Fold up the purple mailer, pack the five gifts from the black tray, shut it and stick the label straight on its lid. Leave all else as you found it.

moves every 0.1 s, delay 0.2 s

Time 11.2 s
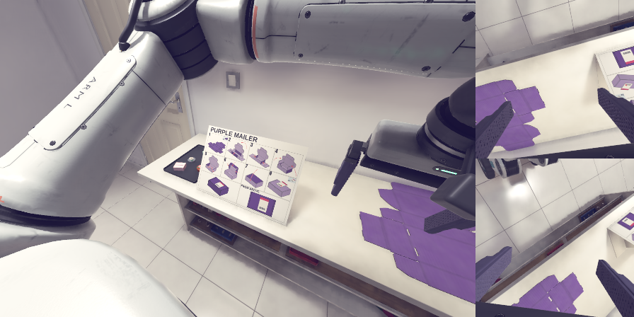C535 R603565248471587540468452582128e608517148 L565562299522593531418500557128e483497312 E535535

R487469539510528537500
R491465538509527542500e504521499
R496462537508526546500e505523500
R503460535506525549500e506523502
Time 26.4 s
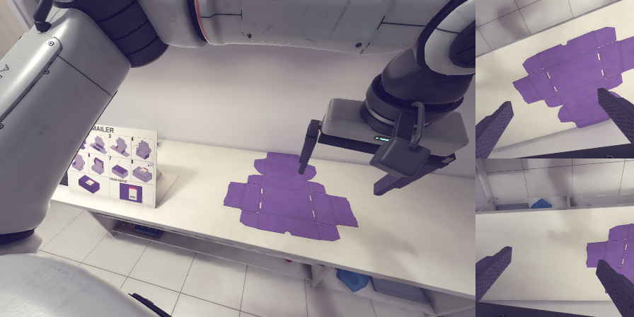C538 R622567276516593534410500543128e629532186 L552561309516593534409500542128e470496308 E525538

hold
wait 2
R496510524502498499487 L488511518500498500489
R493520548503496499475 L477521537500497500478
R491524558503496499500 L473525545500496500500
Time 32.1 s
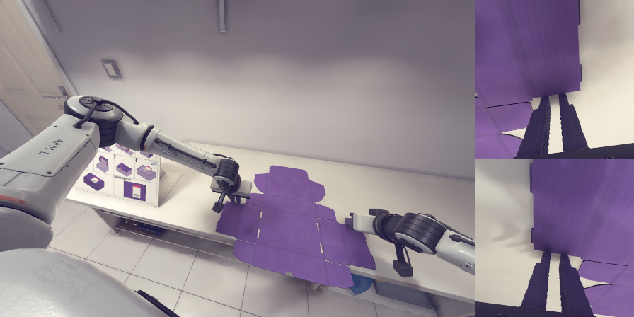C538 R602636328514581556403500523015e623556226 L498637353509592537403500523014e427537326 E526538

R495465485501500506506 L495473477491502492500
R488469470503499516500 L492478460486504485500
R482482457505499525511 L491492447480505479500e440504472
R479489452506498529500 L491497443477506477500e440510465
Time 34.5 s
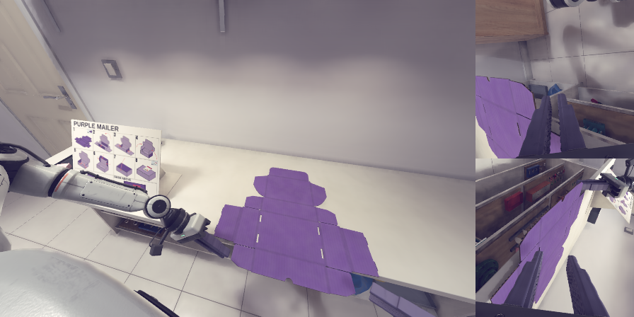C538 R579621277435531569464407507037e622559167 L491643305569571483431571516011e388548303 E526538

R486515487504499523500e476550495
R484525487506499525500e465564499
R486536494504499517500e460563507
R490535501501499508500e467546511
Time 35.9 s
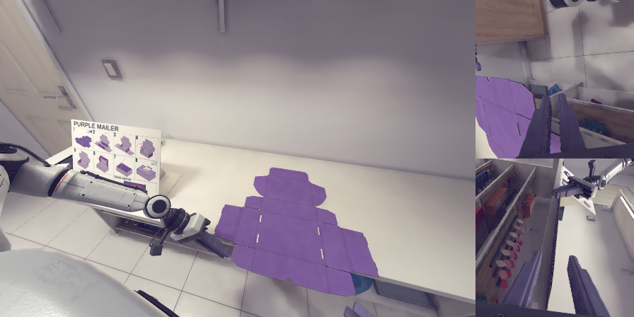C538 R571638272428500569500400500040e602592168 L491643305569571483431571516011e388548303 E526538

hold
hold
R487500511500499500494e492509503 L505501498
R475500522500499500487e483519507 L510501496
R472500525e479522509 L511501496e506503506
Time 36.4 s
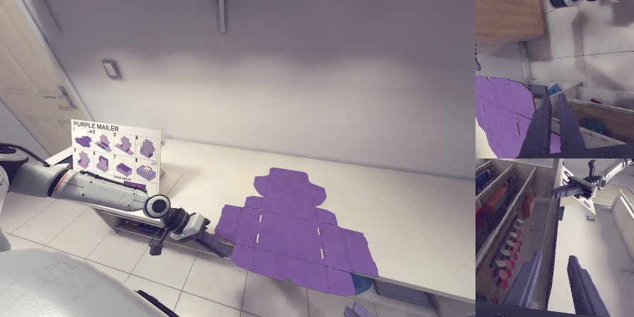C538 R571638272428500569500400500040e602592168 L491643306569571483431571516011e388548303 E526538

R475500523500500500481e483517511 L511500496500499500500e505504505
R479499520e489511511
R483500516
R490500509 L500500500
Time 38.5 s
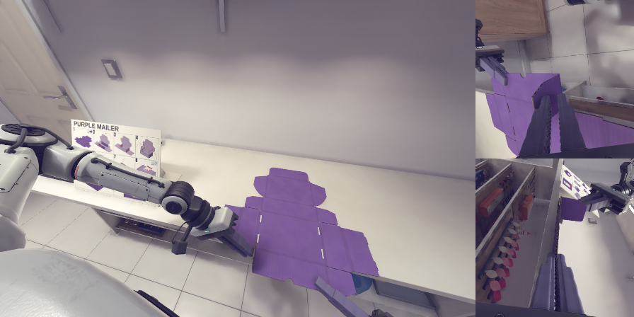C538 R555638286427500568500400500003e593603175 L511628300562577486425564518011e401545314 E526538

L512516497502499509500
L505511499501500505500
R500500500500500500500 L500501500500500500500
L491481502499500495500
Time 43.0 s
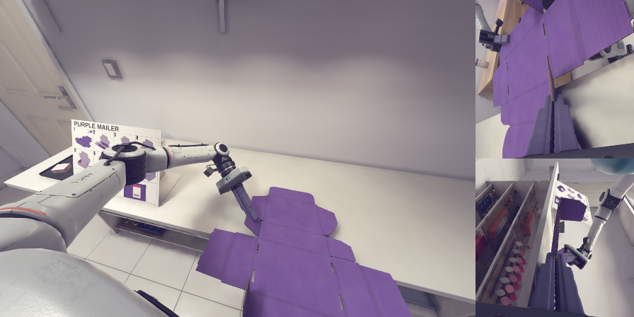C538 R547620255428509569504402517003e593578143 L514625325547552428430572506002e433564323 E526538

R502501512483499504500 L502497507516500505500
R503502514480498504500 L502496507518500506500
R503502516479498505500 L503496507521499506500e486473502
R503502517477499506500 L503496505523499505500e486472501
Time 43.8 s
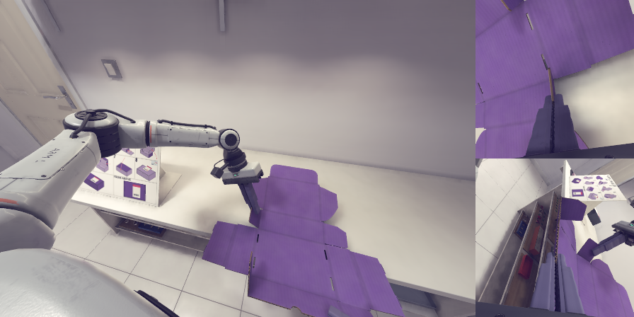C538 R550621268424534556516427566003e616568162 L516622331535590473418543537002e425544325 E526538

R503504521476500506500 L502501500525495503500
R503504521477500505500 L502502499525495502500
R503505521478500505500 L501504498525494501500
R502505520479501505500 L501504497524494500500
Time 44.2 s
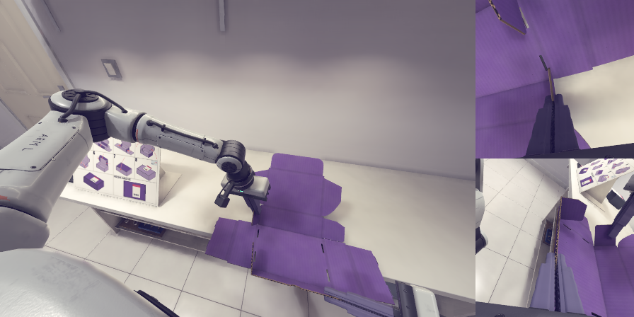C538 R552623277420545540521458588003e620573177 L517622331530594515412521542002e425534325 E526538

R502505518481501504500 L502505497523494499500
R502503515484501503500 L502505496522495498500
R500502510488501503500 L500505494520496498500
R499501506492501502500 L499506492517497498500
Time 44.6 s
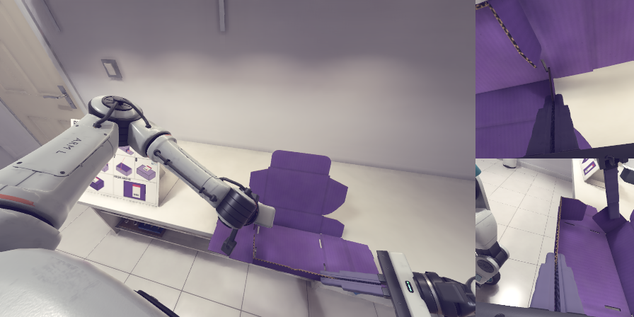C538 R554625285417549524522489597003e620580193 L518623330527580553407507537002e438537327 E526538

R499500504496501501500 L499507493515499498500
L499507493514500498500
L499507494512500498500
L499507495509501498500e517514494
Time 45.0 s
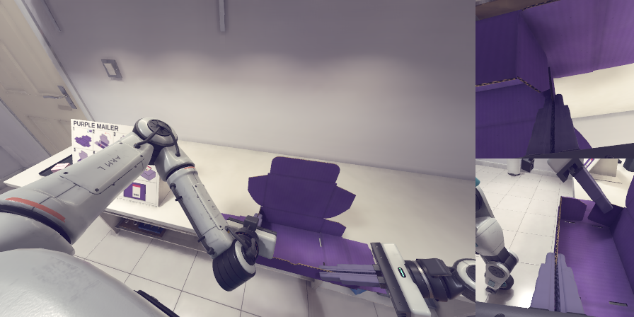C538 R554625287416550520523500597003e619581200 L518624327528560575406502534002e453549327 E526538

L499506497504501500500e509507496
R498499501500500501500
hold
hold
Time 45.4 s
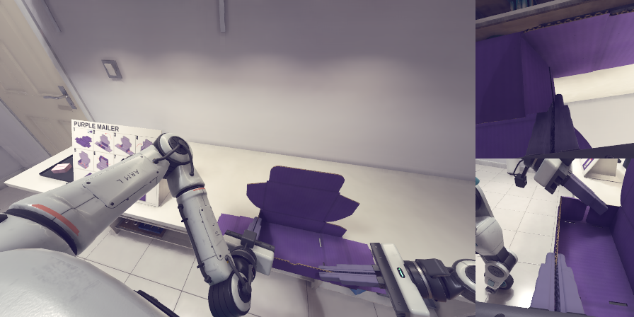C538 R554626287416550520523500597003e619581200 L517626325530548583406501534002e461557324 E526538

L500506498498501501508
L499508497
L499509496
L499511496
L499510497496501502508
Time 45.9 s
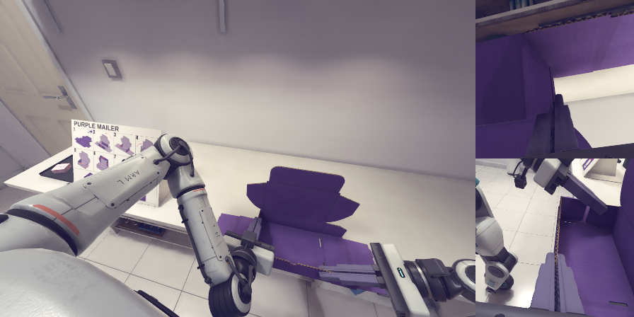C538 R554626288416550520523500597003e619581200 L517626325530547583406501534002e461558324 E526538

L499509497497501502508
hold
L499507498
hold
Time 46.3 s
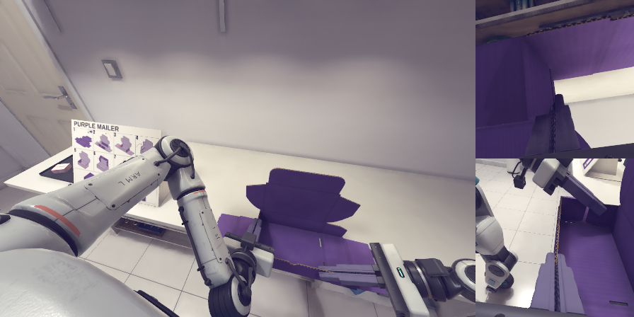C538 R554626287416551520523500597003e619581200 L517627324530548583406501533003e461559324 E526538

hold
R499499501501501502527 L499506498498501502490
hold
hold
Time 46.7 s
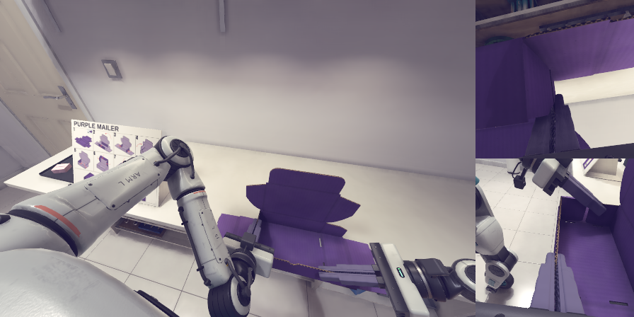C538 R554626287416551520523500597003e619581200 L517627324530548583406501534003e461559324 E526538

L499506499
hold
hold
hold
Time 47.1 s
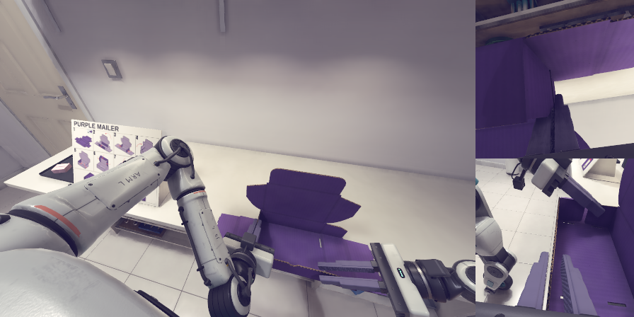C538 R554625288416550521524500597029e619581200 L517627324530548582406500534002e461559324 E526538

R500500500500500500500
R510502498499500498509 L499505499
R529506494498500495500 L499502499
R541508491498500492508 L499501499
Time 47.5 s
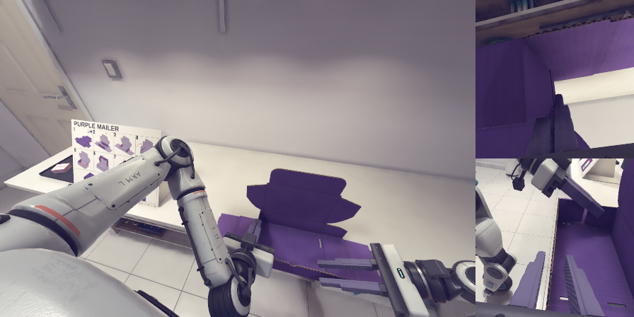C538 R554626287416550521524500597038e619582200 L517627324530548582406500534002e461559324 E526538

R544508491498500491500
R538507502498500492504
R527507521498500493500 L498502501
R512505533499499495500
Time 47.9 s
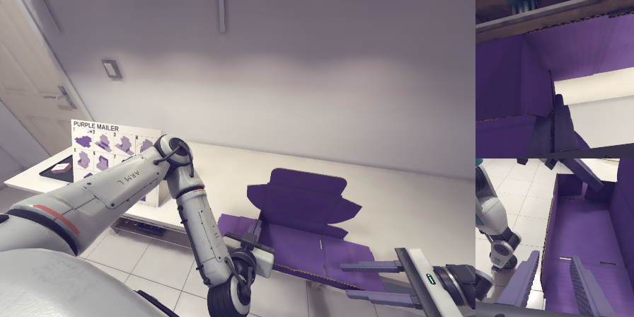C538 R572629285422560519524500597051e621577197 L517627323530549582406500535002e461558324 E526538

R499502535
R495501529500500498505
R498499519499501497500
R509497510499501495515
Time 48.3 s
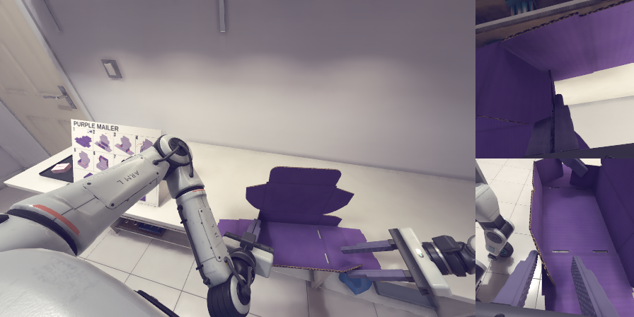C538 R577631297425564517523500597056e619578210 L516627324529549582406500534002e460558324 E526538

R524496503499501493500e506487504
R529497501499499492529
R521498504499494492500
R513499507498492493536
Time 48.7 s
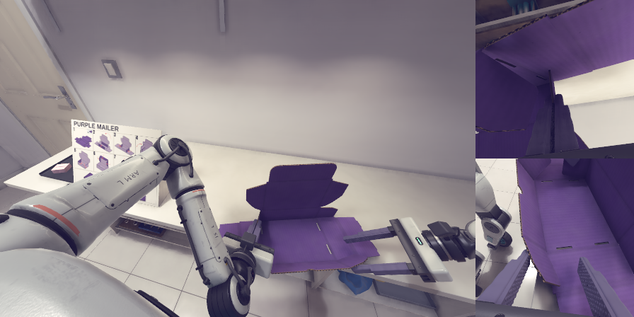C538 R584629301431571516523500597082e620576215 L517627323530550581406500535002e460558324 E526538

R511499508498492493500
R508499505499493494500
hold
hold
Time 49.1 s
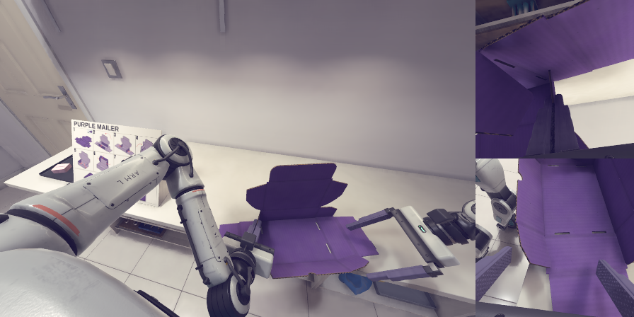C538 R590629303438578507512500599128e619572224 L517627323530550581406500535002e460558324 E526538

R501501500
hold
hold
R510490501509499491472
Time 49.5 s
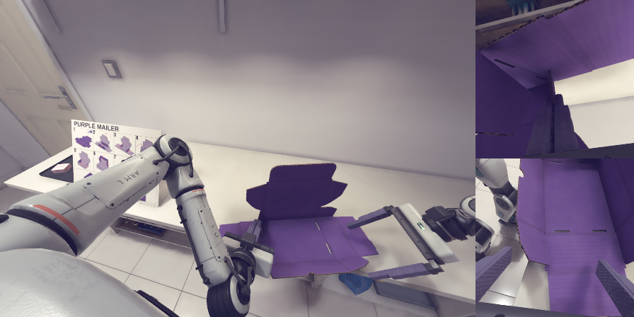C538 R591629304439579506510500599128e618571226 L517627323530550581406500535002e460558324 E526538

R520479501519498482460
R524474500522498479460
R521477499521498479460
R504487489519498480460
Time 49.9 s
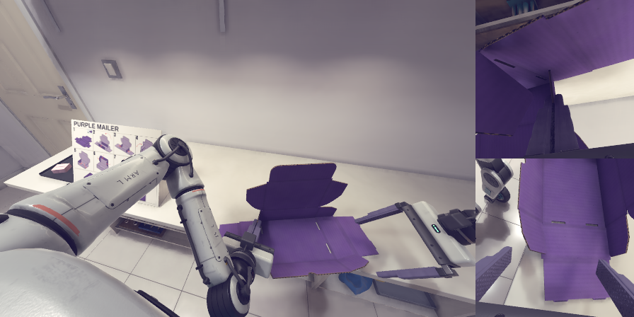C538 R596623304454586521506480598126e622569218 L517627324530550581406500535002e460558324 E526538

R486497478518498481460
R475502471518498482469
R470504471517498484480
R472506477515498486500
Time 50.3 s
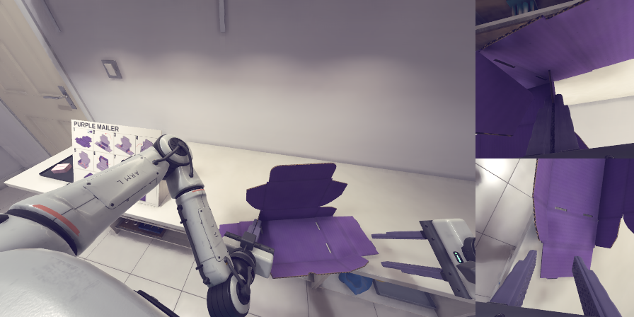C538 R596618297481587546493452587045e627563196 L517627324530550581406500535002e460558324 E526538

R478508485512498489496
R487512499507498494500
R495517511502499498496
R500520516
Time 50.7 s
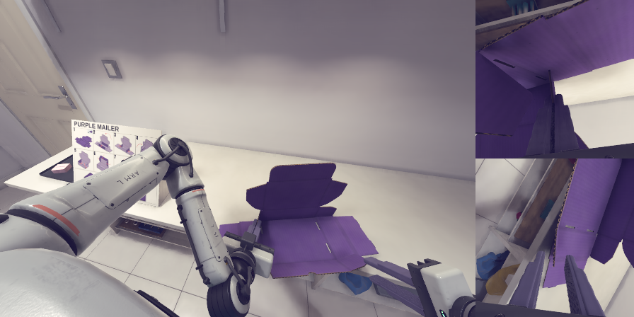C538 R585622288495577563480437575031e626560181 L517627324530550581406500535002e460558324 E526538

R500518515499500500474
R500510509e500507508
R500503503500500500500e501500503
hold
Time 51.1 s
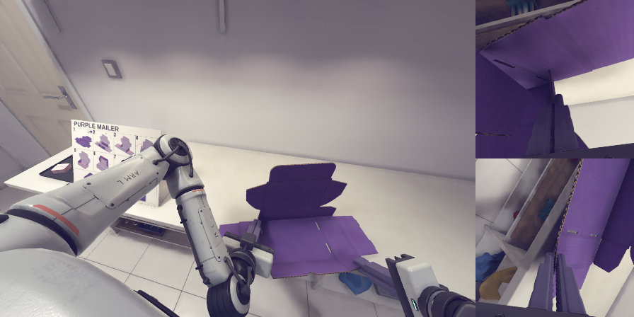C538 R585629295495577564479437575003e625568186 L517627324530550582406500535002e460558324 E526538

hold
hold
R501501503491501499500
R501500506483501499500
R501500508477500498500
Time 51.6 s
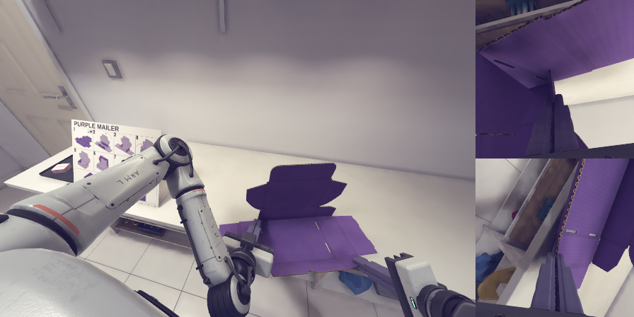C538 R585629295495577563480437575002e625567187 L517627324530550582406499534002e460558324 E526538

R500500508474500497500
R499501509473497496500 L501501501499500500500
R499502510473493496500 L501501502
R497504509476487496500 L501500502497500500500
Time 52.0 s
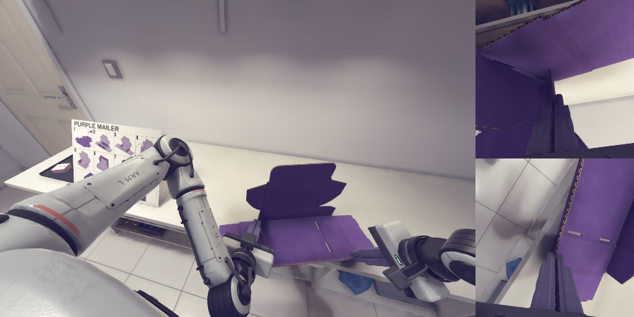C538 R585627299497595532477468592002e624571209 L517627324529550582406500534002e461558324 E526538

R495505506481482497500 L501500503496500501500
R490505497489481498500 L501500503495500501500
R487504489496482499500 L501500502495501502500
R484504485498482500500e502499498 L501500501495501502500e495490502
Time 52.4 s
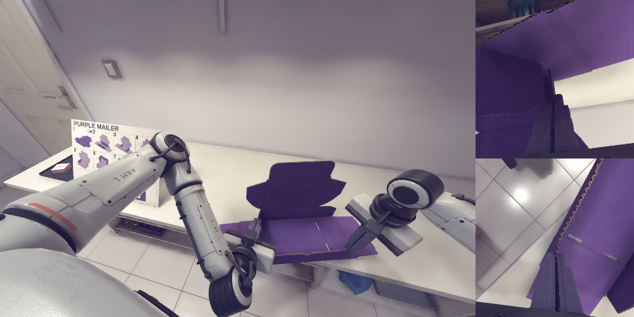C538 R583627303500600500457500590002e615569234 L517627324529553580406501534002e459557325 E526538

R482504484498483500500
R480504484499484500500
R480504484499486501500 L500501499499500501500
R482504486499488501500
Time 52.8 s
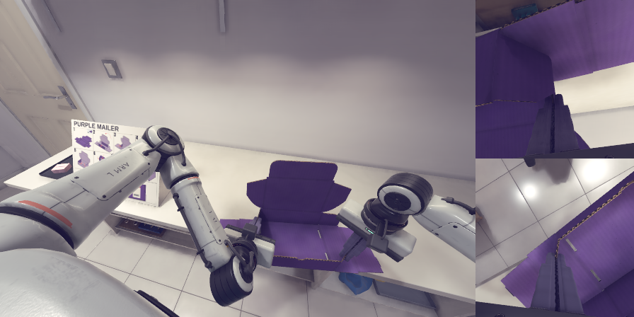C538 R576627298500600499435501576002e615568235 L517626325529558577406502534002e456553326 E526538

R485504489499492500500 L501501500500501500500
R493504490499506500500 L500502499503501499500
R501505491499520500500 L500503497506500498500
R505504491499528500500 L500504497506500498500
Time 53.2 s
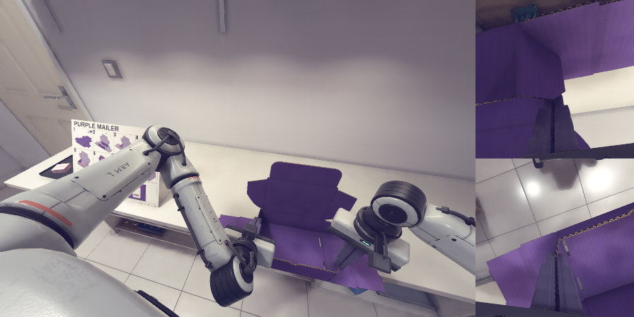C538 R569627293500600499426501567002e615569235 L517626325529557577406501534002e456553326 E526538

R505504490499529500500 L500504498504500499500
R503504492499518500500
hold
hold
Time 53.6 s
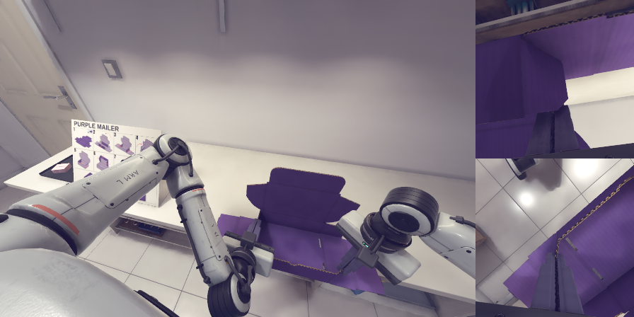C538 R571627289500600500457500590002e616571231 L517627324530549582406500534002e460558324 E526538

L498502501499507500508e487495503
L497502501499512500500e474493506
L497503500499509500500e477498504
L499504499e486507500
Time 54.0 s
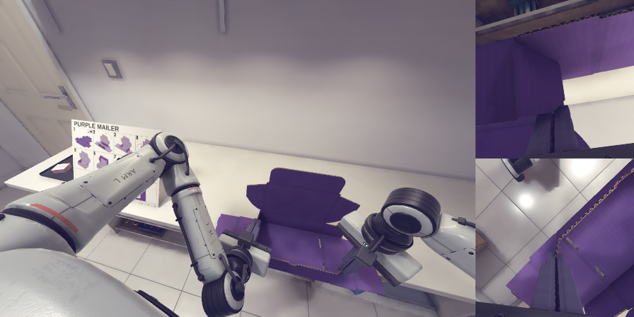C538 R571627289500600499459500591002e616571231 L516627324536549579409500541002e458557325 E526538

L500505499499500500508e492510498
L500506499e494509498
L499505499499500501508
hold
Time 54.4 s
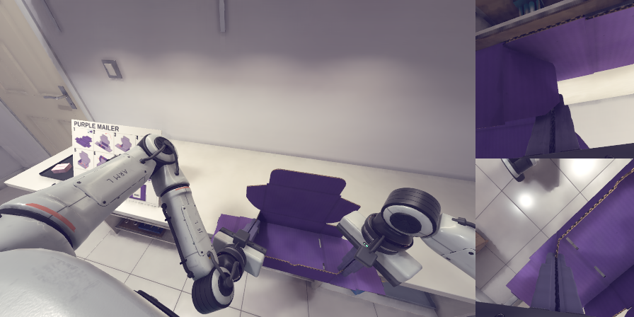C538 R571627289500600500459500591002e616571231 L516627324540549578411500545002e451559326 E526538

hold
R500505498499500500522 L500505499498500500490
hold
hold
hold
